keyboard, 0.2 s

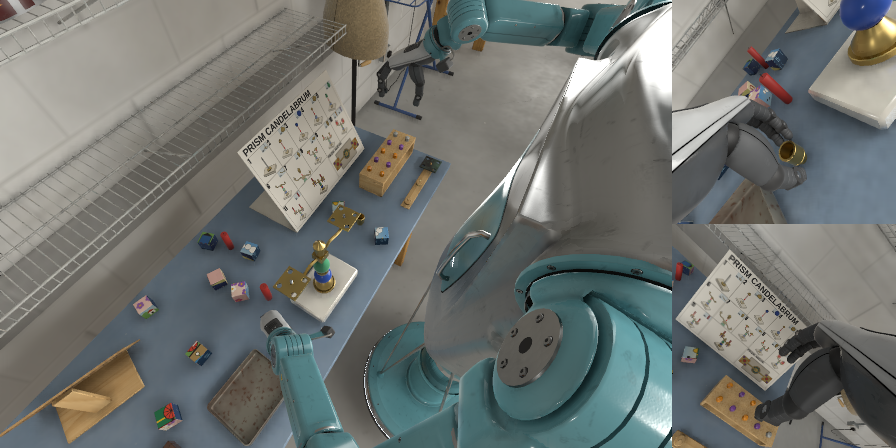R 140 513 719, 0 100 0, -86 0 52, 72, tips 15 3 124, 24 90 125, 6 90 125. L -157 845 241, 0 100 0, 65 0 -76, 42, tips 15 -19 124, 24 -75 125, 7 -76 125. Base. Camera 875, -2 83 56, 100 3 0

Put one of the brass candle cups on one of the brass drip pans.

L> x2 thumb 0 -3 0 index 0 2 0 middle 0 2 0
